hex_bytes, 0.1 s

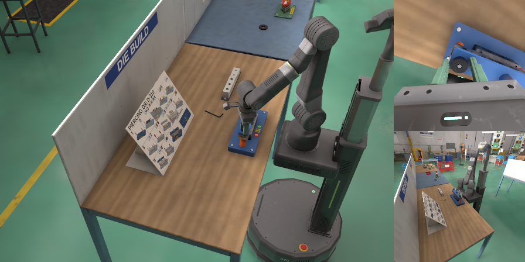R 196 1350 1320, 0 100 1, -15 -1 99, 42. Base. Camera 1493, -1 72 70, 100 2 0

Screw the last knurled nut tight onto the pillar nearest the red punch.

8007F9801800800800FC5800800800
